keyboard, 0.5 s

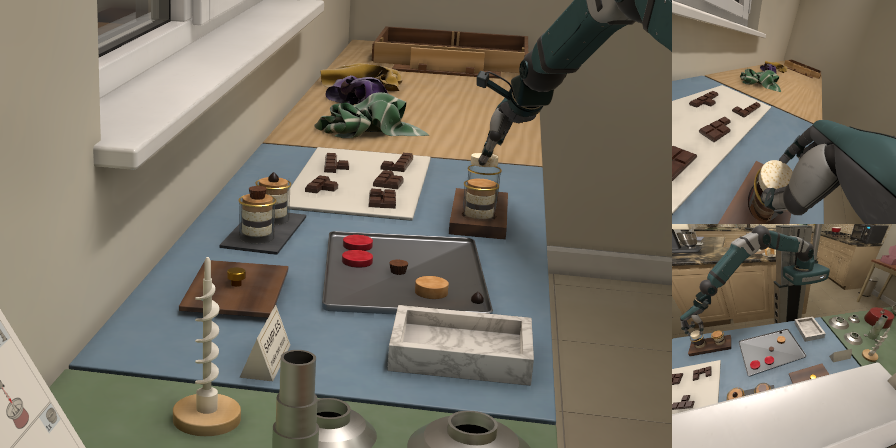R 301 549 2003, -36 93 7, 21 1 98, 25, tips 15 18 124, 15 72 125, 6 44 66. Camera 1439, 1 33 94, 100 -4 0

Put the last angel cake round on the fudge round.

> d1 f4 w1 x15
